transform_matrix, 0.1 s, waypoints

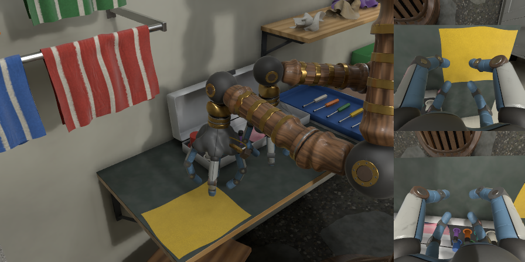R 396 175 864, 0 -12 -99, 71 70 -9, 70, tips 0 -45 179, 45 0 179, 0 45 179, -45 0 179. L 398 406 864, -1 12 -99, -70 71 9, 70, tips 0 45 179, 45 0 179, 0 -45 179, -44 0 179. Base. Camera -261 929 1541, 70 -50 -52, -60 -80 -5
right matrix: -0.702 0.712 0.000 0.396 0.707 0.696 -0.123 0.175 -0.088 -0.086 -0.992 0.864; gripper: 0.070; thumb: 0.000 -0.045 0.179; index: 0.045 0.000 0.179; middle: 0.000 0.045 0.179; ring: -0.045 0.000 0.179
left matrix: -0.713 -0.701 -0.006 0.398 -0.696 0.707 0.123 0.406 -0.082 0.092 -0.992 0.864; gripper: 0.070; thumb: 0.000 0.045 0.179; index: 0.045 0.000 0.179; middle: 0.000 -0.045 0.179; ring: -0.044 0.000 0.179
base: 0.000 0.000 0.000

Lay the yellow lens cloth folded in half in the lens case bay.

right middle: 0.000 0.044 0.179
left matrix: -0.713 -0.701 -0.005 0.398 -0.697 0.709 0.110 0.406 -0.073 0.082 -0.994 0.864; middle: 0.000 -0.044 0.179; ring: -0.044 0.000 0.178
base: 0.000 0.066 0.000
